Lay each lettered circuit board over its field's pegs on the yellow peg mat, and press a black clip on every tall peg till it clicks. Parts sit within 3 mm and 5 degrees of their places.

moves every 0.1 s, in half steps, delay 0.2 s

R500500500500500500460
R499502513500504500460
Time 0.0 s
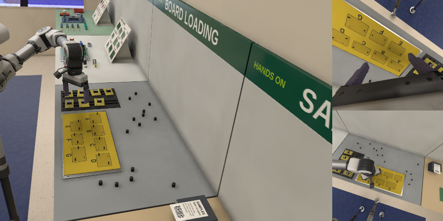C528 R412669575500600500413500550110e359620648

R496506534500510500460
R493514560500516500460
R492520585500522500460
R488522599500524500462
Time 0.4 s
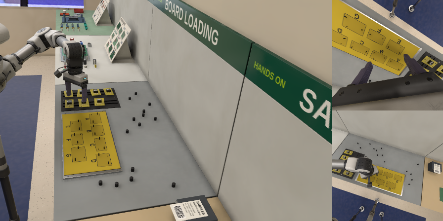C528 R411670579500600500416500554080e357621649

R487524606500526500500
R487526608500526500500
R487528608502526499500e421520528
R487530608502526499500e420504520
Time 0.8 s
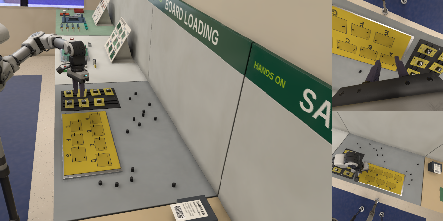C528 R409675600500600499426500568035e344630658

R487532606503526501500e427510517
R487534606501526502500
R489536605500526500500
R488542603500526500500
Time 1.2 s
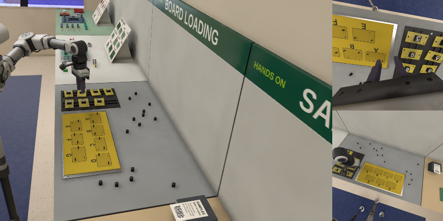C528 R406681621500600500440500580035e329634663

R487546601502524499500
R488550588502524499500
R493550571502526499500
R494546547502524499500
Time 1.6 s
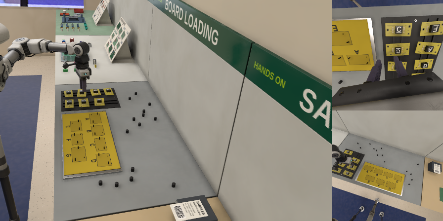C528 R403690642500600500455500589035e318642665

R497536527502516499500
R500524511500510500500
hold
hold
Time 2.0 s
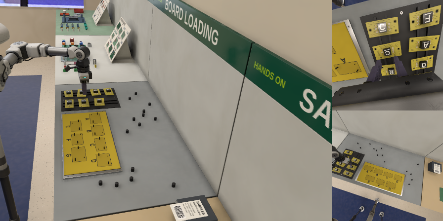C528 R402699651500600500469500595035e314648666

hold
hold
R495508498
R492518495
R490534495
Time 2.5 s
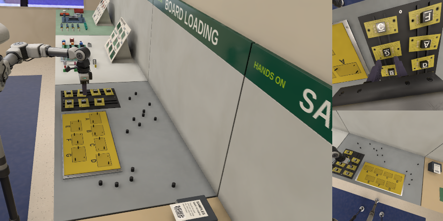C528 R402699651500600500470500595035e314649666

R495546498
R497550499
R498542501
R498532501
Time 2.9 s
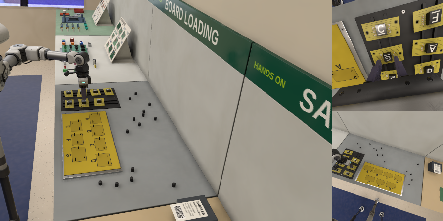C528 R401707650500600500470500595035e312652666

R500520500
R500510500
hold
R500500500
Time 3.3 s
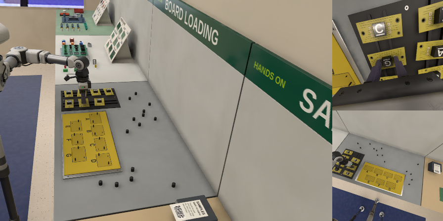C528 R401713650500600500470500595035e312655666

hold
R500500500500500500465
hold
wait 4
R500498500
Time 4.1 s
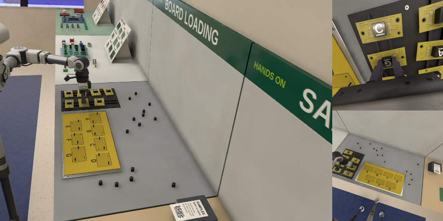C528 R401713650500600500470500595025e312655666

R500482500
R500466496
R506458470
R511460440
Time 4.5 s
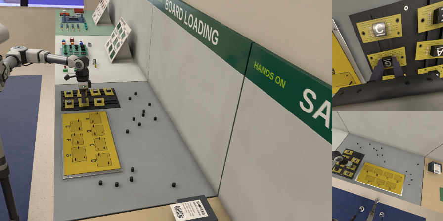C528 R401711650500600500470500595025e312655666

R516468413
R519476399
R519482392
R520488390e572492492
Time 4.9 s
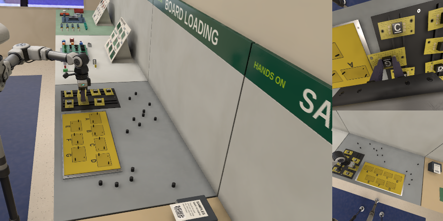C528 R403703637500600500470500595025e316650666

R520490390e579496487
R520492390e583496483
R520492390500502500500
R519494388
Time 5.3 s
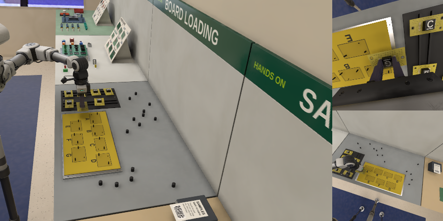C528 R407701615500600500470500595025e330648665

R519498388
R520498390
R520498390
R520498390
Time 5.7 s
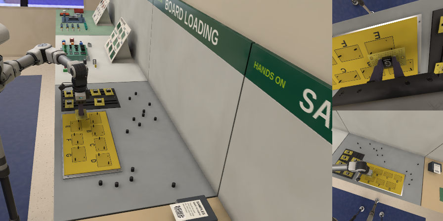C528 R411700592500600501470499595025e349646659

R520500390
R520502390
R520502390
R519504388
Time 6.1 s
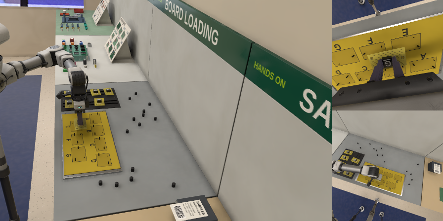C528 R415700569499600501470499595025e368644649

R520506390e577506415
R521508392
R517510404
R514512420
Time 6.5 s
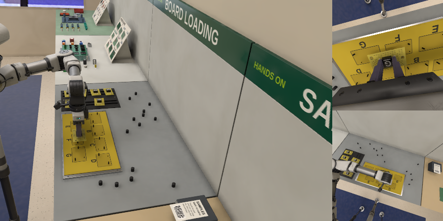C528 R420701547499600501470499595025e385643632

R510514443
R507514463
R502508484
R500502496
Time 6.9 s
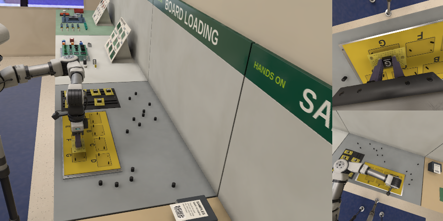C528 R422703532500600501470499595025e395644618

R500500500500502500500
hold
hold
hold
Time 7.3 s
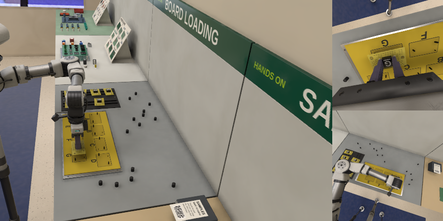C528 R423704530500600500471500596025e396645616

hold
R501514502
R501530502
R501534502
R500526500
R500520500
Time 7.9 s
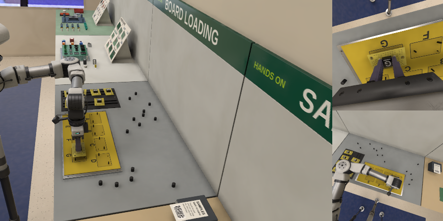C528 R423708531499600501471499596025e396646616

R500518500
R500514500
R500512500
R500508500
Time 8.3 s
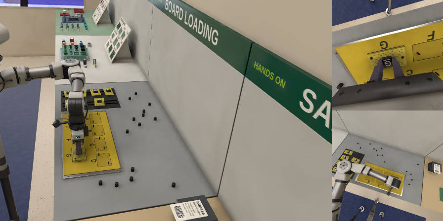C528 R423712531500600500471499596025e396649616

hold
hold
R500502500500500500510
hold
hold
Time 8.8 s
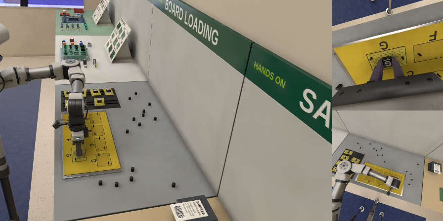C528 R423713531500600500471500596025e396649617

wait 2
R500500500
R500490500
R500474500
R496458512
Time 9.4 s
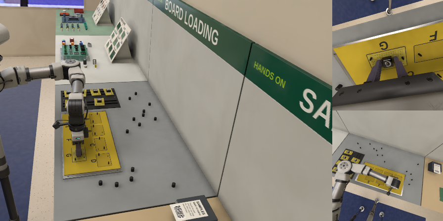C528 R423714531500600500471500596035e396650617

R488450537
R477452564
R469458587500502500500
R465468599
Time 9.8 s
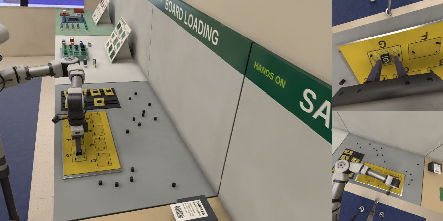C528 R422706534500600500471500596035e394646620

R465476605
R465482605
R464486608e412504583
R464488608e407510576
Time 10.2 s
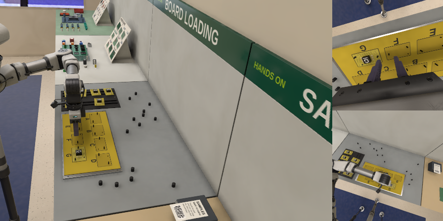C528 R415699553500600500472500596035e382642637

R462490609501502502500
R463492606
R464494608
R464496608
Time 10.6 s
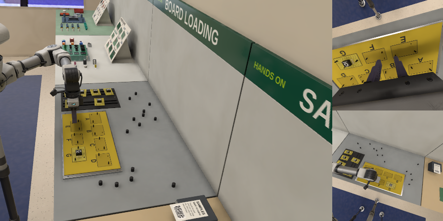C528 R407696575500600500472500596035e362644653

R462496609
R461498607
R463500606
R463502606500502500500
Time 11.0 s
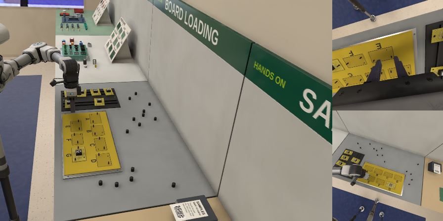C528 R400695596500600499473501596035e339646663

R464502608
R462504609
R464508608
R465510599
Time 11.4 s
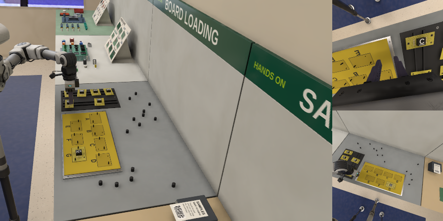C528 R392695618500600499474501597035e316649666

R471512586
R476512567
R485514544503502501500
R490510525
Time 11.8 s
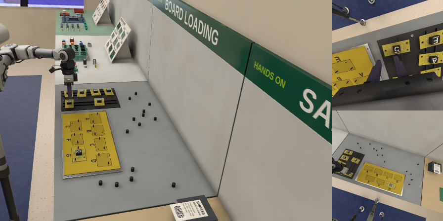C528 R385697638500600499474501596035e300652665

R498506511
hold
hold
hold
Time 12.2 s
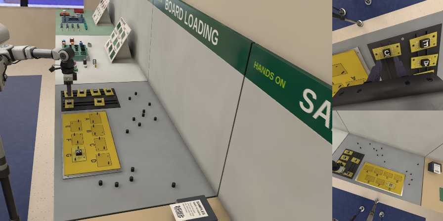C528 R383699645500600500475500597035e296654664

hold
R494530496
R492558495
R492562497
R497548499
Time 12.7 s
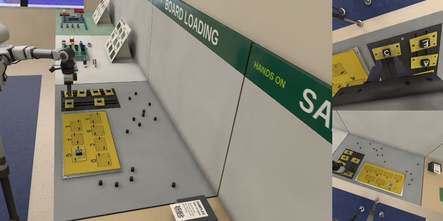C528 R383701645500600500475500597035e295654664

R499532498e495526498
R500522500e499520498
hold
R500504500
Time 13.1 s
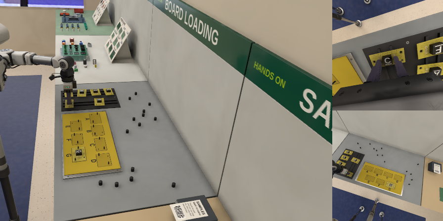C528 R382712644500600500475500597035e294660663

hold
hold
R500500500500500500465
hold
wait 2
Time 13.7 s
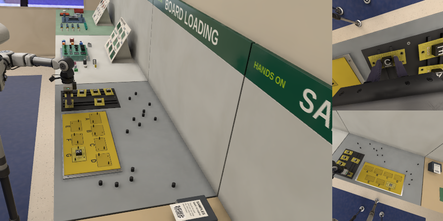C528 R382713644500600500475500597035e294661663

hold
hold
R500496500
R500482500
R503466497500496500500
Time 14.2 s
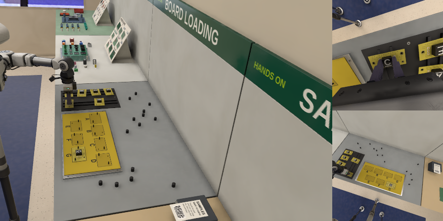C528 R382713644500600500475500597025e294661663

R515460477500480500500
R530462454500462500500
R543470434500442500500
R552476423499428498500
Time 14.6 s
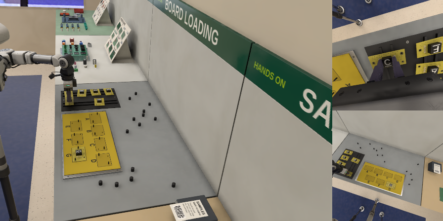C528 R383708643500600500469500595025e296658664

R556484417499420498500
R557488414497418499500
R557490414497418499500
R557492414499418498500e602488491
